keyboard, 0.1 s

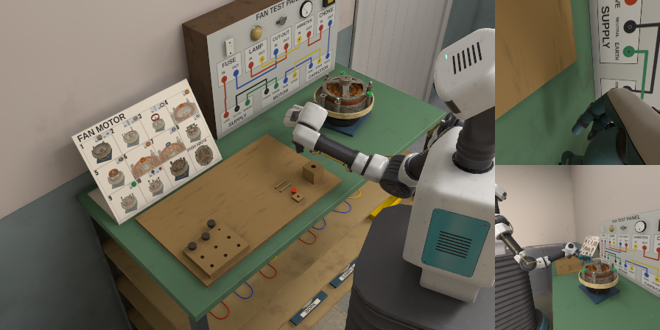R 145 1056 1348, 41 74 53, -84 8 54, 13, tips 15 27 124, 16 66 125, 6 44 74, -10 40 66, -21 39 60. Base. Camera 1098, -3 67 74, 100 4 0

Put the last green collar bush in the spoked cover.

> d9 f2 w7 i2 e1
